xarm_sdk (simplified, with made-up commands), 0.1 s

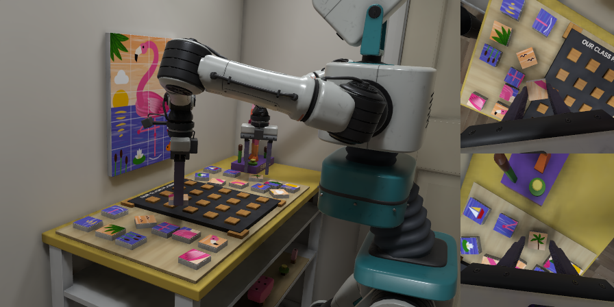R 476 -336 46, 0 0 -100, -93 -37 0, 64. L 490 141 79, 0 1 -100, 58 -82 -1, 49. Base. Camera -92 993 455, 44 -86 -24, -88 -47 6
right.set_servo_cartesian([475.7, -335.9, 46.2, 179.9, -0.2, -68.3])
right.set_gripper_position(428)
left.set_servo_cartesian([489.6, 141.3, 78.5, -179.4, -0.1, 35.2])
left.set_gripper_position(325)
base.move(0.0, 0.0, 0.0)

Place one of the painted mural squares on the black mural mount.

right.set_servo_cartesian([475.7, -335.8, 46.2, 179.9, -0.2, -68.3])
left.set_servo_cartesian([500.7, 108.9, 79.6, -179.9, 0.0, 44.7])
left.set_gripper_position(314)
